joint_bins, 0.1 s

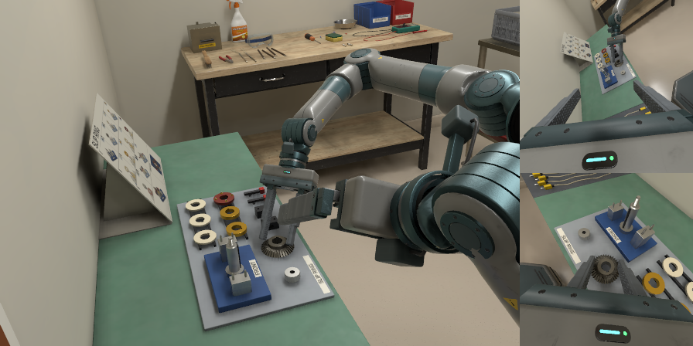R joints 53 88 -67 122 -88 37 -14, 535 -387 41, 50 47 -73, 68 -73 0, 56. L joints 75 24 -31 96 101 -91 132, 615 22 348, 2 -82 -57, -88 25 -40, 128. Torso joints 660. Base. Camera 863 439 685, -30 -83 -47, -92 38 -8

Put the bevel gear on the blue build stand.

128 128 128 128 128 128 128 112 128 128 128 128 128 128 128 255 128 128 128 128
